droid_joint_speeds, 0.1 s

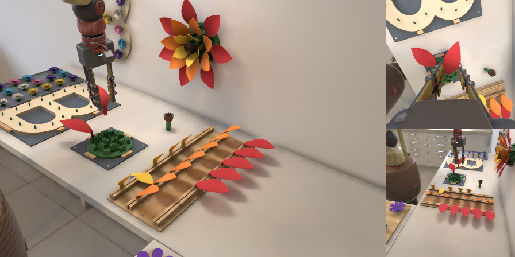R joints -19 5 30 99 -1 39 -68, 546 173 139, 11 2 -99, 99 -4 11, 37. Torso joints 220. Base. Camera 53 -737 647, 59 62 -51, 74 -66 6

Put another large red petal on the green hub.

[-0.05, 0.17, 0.12, -0.03, 0.06, -0.26, -0.28, 0.72, 0.000, 0.000, 0.000, 0.00]
